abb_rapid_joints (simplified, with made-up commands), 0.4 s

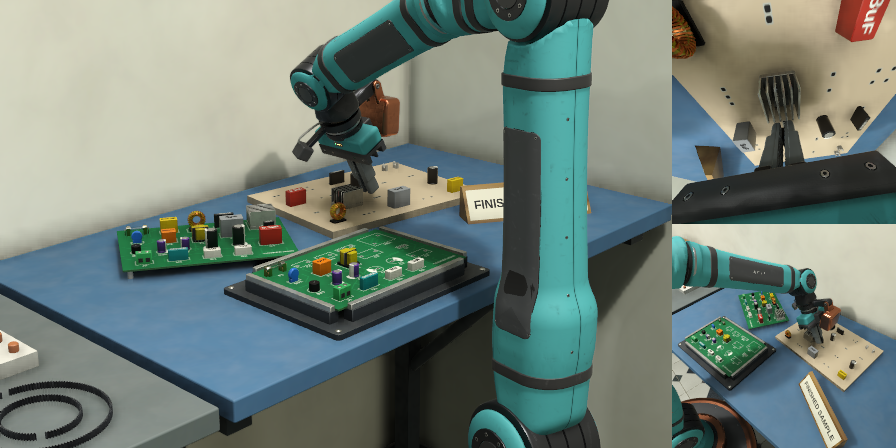R joints 19 -3 118 -30 62 91, 554 -271 41, -5 -45 -89, 99 -10 0, 5. Base. Camera -585 1161 601, 61 -72 -33, -77 -64 -1
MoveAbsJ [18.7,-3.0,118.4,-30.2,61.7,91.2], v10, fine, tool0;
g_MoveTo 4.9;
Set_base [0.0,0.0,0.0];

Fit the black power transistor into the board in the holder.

MoveAbsJ [18.3,-8.7,118.5,-23.5,66.8,85.9], v150, fine, tool0;
g_MoveTo 0.0;
Set_base [0.1,0.0,0.0];
